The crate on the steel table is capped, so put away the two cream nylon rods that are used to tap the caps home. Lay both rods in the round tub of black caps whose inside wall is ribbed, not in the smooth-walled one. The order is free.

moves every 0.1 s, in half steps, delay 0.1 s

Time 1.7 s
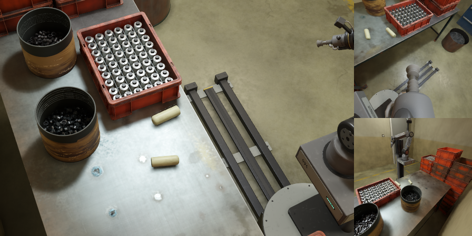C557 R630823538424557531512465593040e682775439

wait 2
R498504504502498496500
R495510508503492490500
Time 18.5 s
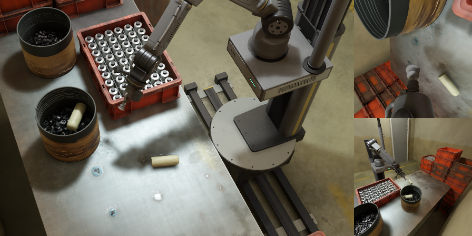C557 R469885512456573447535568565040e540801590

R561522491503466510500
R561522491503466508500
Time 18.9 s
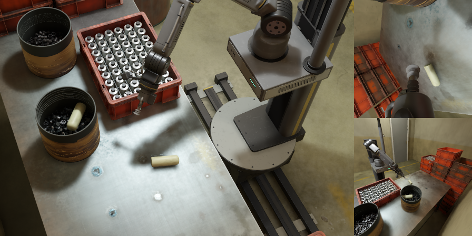C557 R483890510466571439511568573040e539802597

R561522491503464508500
R559522491503466510500
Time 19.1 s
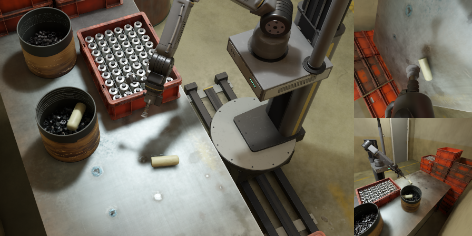C557 R489893509472572436498566575040e538805601

R555524491503466510500
R553526488503466508500
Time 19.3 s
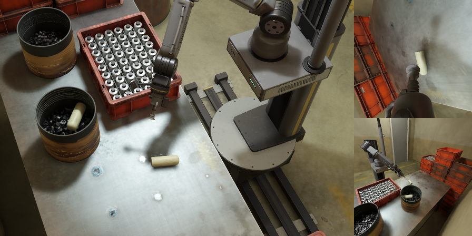C557 R496895508478571434486565575040e536807604

R545526490503468508500
R541526489501470508500
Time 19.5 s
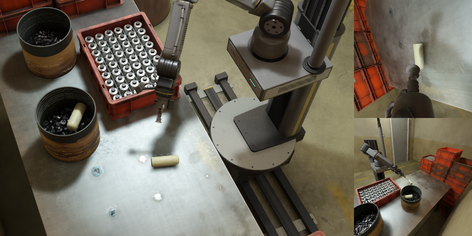C557 R501898506485572432474564573040e534812607

R537528487501470508500
R529532486501472508500
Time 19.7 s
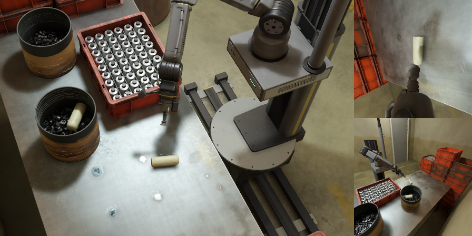C557 R506901505490571431464562569040e532817609

R523534482501472508500
R516540481499472506500
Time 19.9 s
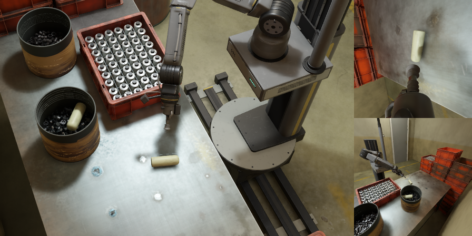C557 R509905503496572430454561565040e530824611

R506544479499472506500
R502542480499474508500
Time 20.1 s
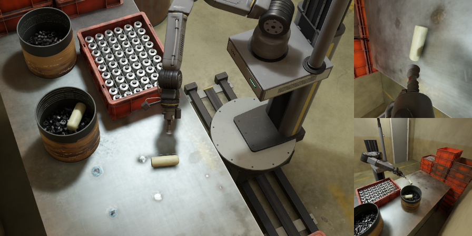C557 R510910501502571430446560559040e528833612

R502534482499480506500
R501522490498488504500
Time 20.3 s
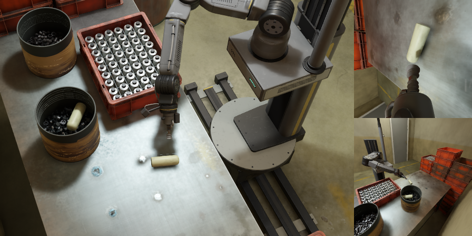C557 R510914499506571430439558554040e526842612

R502508496
hold
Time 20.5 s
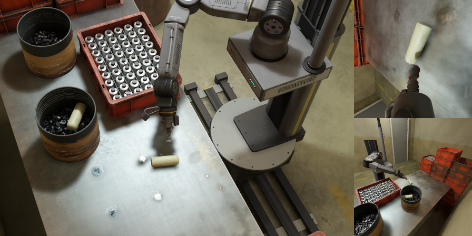C557 R511916498508571430436558551040e526847611

R500500500
hold
R501508492500498500460
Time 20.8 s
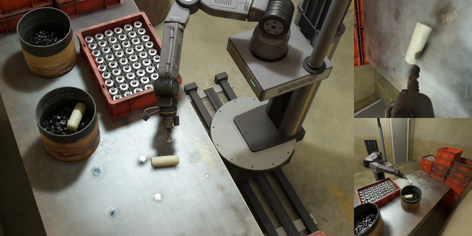C557 R511916498508571430436558551040e526847611

R504524480
R504534472
